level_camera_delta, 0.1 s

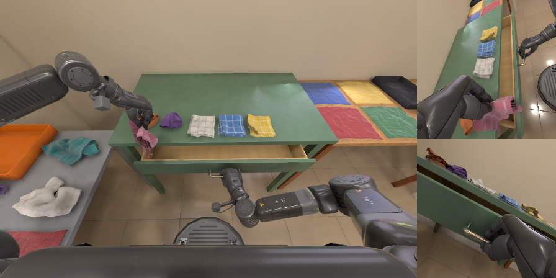R 67 654 272, -24 86 44, -1 -46 89, 0, tips 15 42 123, 21 52 126, 4 48 122, -12 46 121, -29 55 110. L -229 379 345, -14 98 -10, -81 -17 -57, 0, tips 13 -40 125, 23 -50 126, 5 -53 126, -13 -47 121, -28 -48 109. Base. Head 0 52. Camera 1416, 0 80 60, 100 0 0

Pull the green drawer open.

R500497489500500501500t503524488i499482492m500498499r501498499l501496499 L500500499500500500500t506468485i496518492m500510495r500500501l500500500 B500500500
